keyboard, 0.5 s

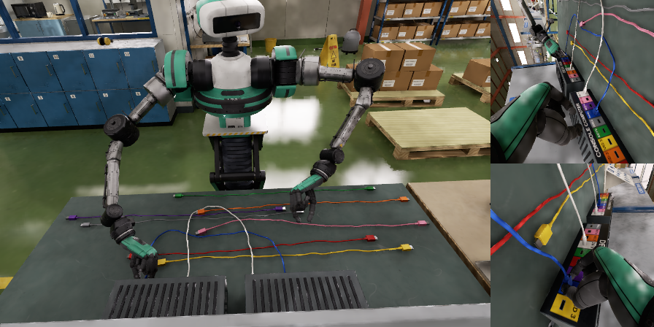R -331 750 441, -2 70 -71, 100 4 0, 2, tips 19 34 123, 16 59 125, 7 45 63, -10 44 56, -22 42 50. L 163 641 580, 1 64 -77, 100 0 1, 9, tips 15 -30 124, 15 -64 125, 7 -43 74, -10 -40 66, -22 -39 60. Base. Camera 795, -2 59 81, 100 3 0

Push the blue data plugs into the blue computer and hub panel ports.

R> d1 f1 s2 q1 j1 x2 thumb 3 1 -1
